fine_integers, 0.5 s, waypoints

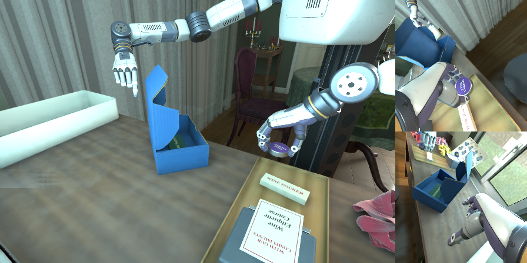R 640 -164 883, -5 14 -99, 1 99 14, 69, tips 15 -11 124, 15 104 124, 6 44 74, -10 40 66, -21 39 59. L 289 208 814, 0 0 -100, -56 83 0, 47, tips 15 -17 124, 21 -80 125, 4 -79 125, -12 -74 122, -28 -76 109. Camera 632 576 1099, -26 -84 -47, -96 29 2
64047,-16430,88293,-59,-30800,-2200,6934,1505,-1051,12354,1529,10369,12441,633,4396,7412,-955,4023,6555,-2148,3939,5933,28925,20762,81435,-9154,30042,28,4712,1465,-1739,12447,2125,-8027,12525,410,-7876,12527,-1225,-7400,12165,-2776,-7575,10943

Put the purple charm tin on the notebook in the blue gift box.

64053,-16418,88300,-56,-30803,-2199,6915,1508,-1061,12378,1532,10372,12459,629,4350,7452,-960,4020,6541,-2129,3937,5907,30127,18767,82547,-10709,29528,30,3232,1664,-2838,12248,2092,-7300,12449,421,-7580,12425,-1227,-7428,12163,-2721,-7631,10950
